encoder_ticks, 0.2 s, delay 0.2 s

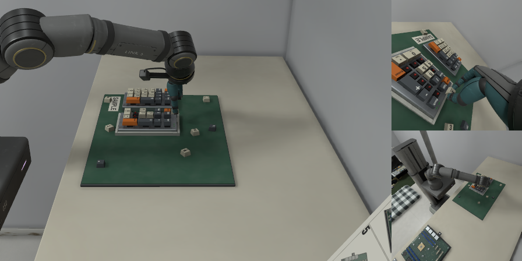R joints 16 47 45 73 5 57 -74, 536 208 57, 1 0 -100, 5 100 0, 4, tips 13 27 104, 14 50 105, 6 36 58. Torso joints 425. Base. Camera 520 -911 607, 5 87 -48, 100 -4 3
2226,2579,2558,2877,2104,2697,1203,4,13,27,104,14,50,105,6,36,58,425,0,0,2048

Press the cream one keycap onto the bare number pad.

2331,2399,2659,3187,2194,2572,1187,0,14,38,101,15,40,102,6,36,54,424,0,0,2048
